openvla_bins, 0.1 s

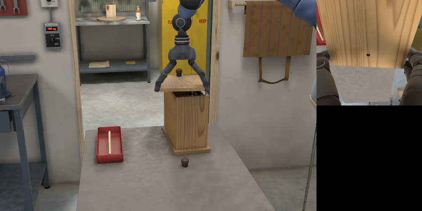R 99 -70 1664, 3 97 24, 100 -2 -1, 152, tips 0 -103 169, 15 96 173, -15 96 173. Base. Camera 797, -1 -94 -34

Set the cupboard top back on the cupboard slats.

138 127 128 127 118 125 255 128 128 128 128 128 128 128 128 128 128 128 128
